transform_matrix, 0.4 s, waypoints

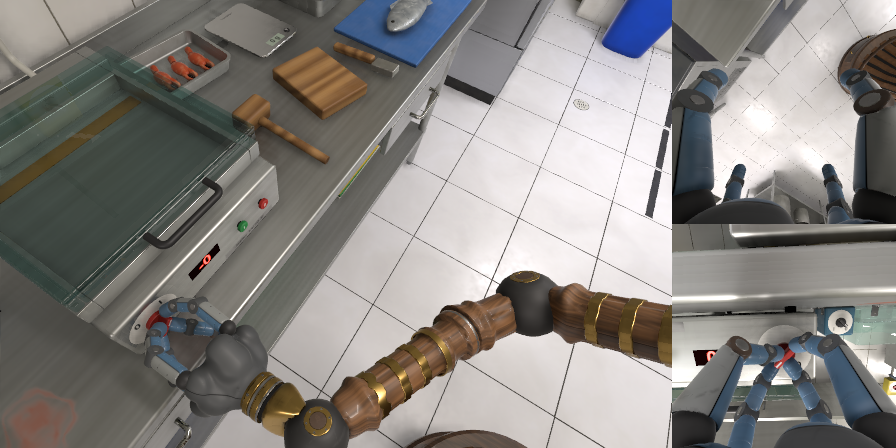R 853 44 957, 98 0 -20, 15 68 72, 5, tips 0 -13 173, 25 -2 179, 1 11 172, -24 1 178. L 607 632 1160, 0 0 -100, 0 -100 0, 195, tips 0 110 179, 110 0 179, 0 -110 179, -110 0 179. Camera 586 64 1555, 21 -47 -86, -85 -53 8
right matrix: -0.139 0.149 0.979 0.853 0.734 0.680 0.001 0.044 -0.665 0.718 -0.204 0.957; gripper: 0.005; thumb: 0.000 -0.013 0.173; index: 0.025 -0.002 0.179; middle: 0.001 0.011 0.172; ring: -0.024 0.001 0.178
left matrix: 1.000 -0.002 -0.002 0.607 -0.002 -1.000 -0.001 0.632 -0.002 0.001 -1.000 1.160; gripper: 0.195; thumb: 0.000 0.110 0.179; index: 0.110 0.000 0.179; middle: 0.000 -0.110 0.179; ring: -0.110 0.000 0.179

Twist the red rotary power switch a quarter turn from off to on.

right matrix: -0.140 0.149 0.979 0.848 0.735 0.678 0.002 0.044 -0.663 0.720 -0.205 0.957; gripper: 0.000; index: 0.021 -0.001 0.177; middle: 0.000 0.010 0.171; ring: -0.020 0.000 0.176
left matrix: 1.000 -0.002 -0.001 0.607 -0.002 -1.000 0.000 0.631 -0.001 0.000 -1.000 1.160
